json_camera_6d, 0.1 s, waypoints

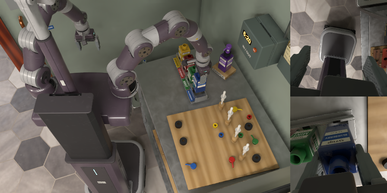R 292 -104 1634, 7 54 84, 25 80 -54, 56. L -309 -272 1715, 8 54 84, 100 -1 -8, 94. Base. Camera 1511, -8 -54 -84
{"right": {"position": [0.292, -0.104, 1.634], "rotation": [0.965, -0.250, 0.075, 0.250, 0.804, -0.539], "gripper": 0.056}, "left": {"position": [-0.309, -0.272, 1.715], "rotation": [0.033, -0.841, 0.541, 0.997, -0.013, -0.082], "gripper": 0.094}, "base": [0.000, 0.000, 0.000]}

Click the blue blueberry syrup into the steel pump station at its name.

{"right": {"position": [0.293, -0.092, 1.650], "rotation": [0.966, -0.247, 0.071, 0.245, 0.803, -0.543], "gripper": 0.046}, "left": {"position": [-0.309, -0.272, 1.715], "rotation": [0.033, -0.841, 0.540, 0.996, -0.014, -0.083], "gripper": 0.094}, "base": [0.000, 0.000, 0.000]}
